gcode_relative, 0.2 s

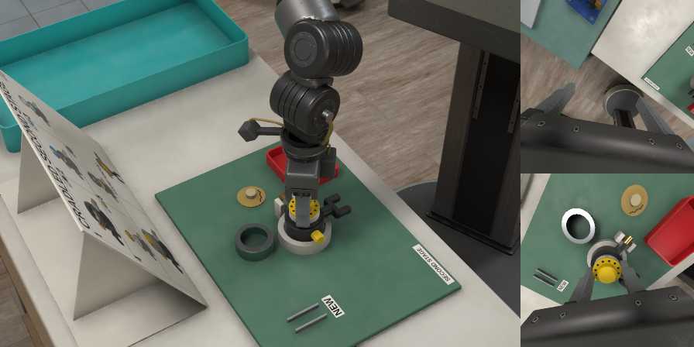R 573 -57 76, 0 0 -100, -87 -49 0, 46. L 532 343 239, 0 0 -100, 0 -100 0, 110. Camera 1307 438 1024, -56 -44 -70, -59 80 -3

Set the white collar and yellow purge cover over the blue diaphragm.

T1 G91 G1 X0.4 Y0.1 Z-0.1 A0.0 B0.0 C0.0 S56.2
